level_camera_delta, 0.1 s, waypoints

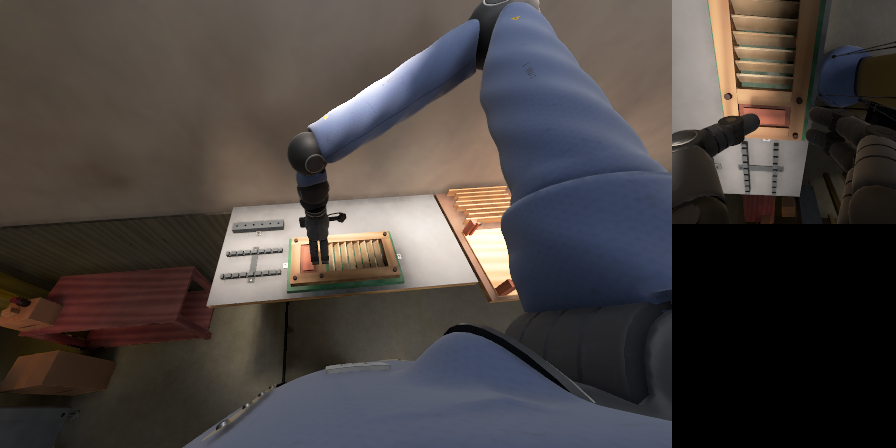R -56 637 417, 0 100 0, 9 0 -100, 60, tips 0 -42 168, 15 40 169, -15 40 169. Base. Head -15 50. Camera 824, 0 77 63, 100 0 0

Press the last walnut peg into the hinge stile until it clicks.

R499498501500500500499t500500499i500500500m500499500 B500500500 E502501
